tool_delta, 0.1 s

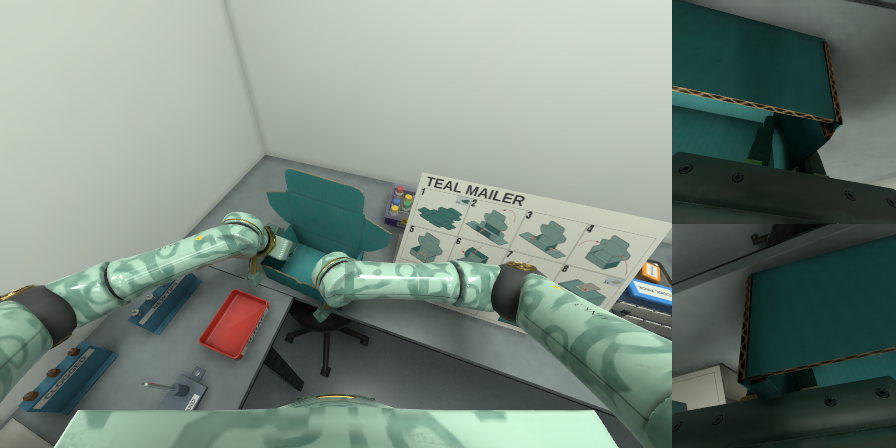R 44 545 277, 19 87 45, -91 -1 41, 18. L -139 529 362, 21 86 46, -91 -1 42, 23. Base. Head 0 50. Camera 565, 0 76 64, 100 0 0

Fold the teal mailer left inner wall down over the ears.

R501500504502495500500 L501506503500501500477 B500500500
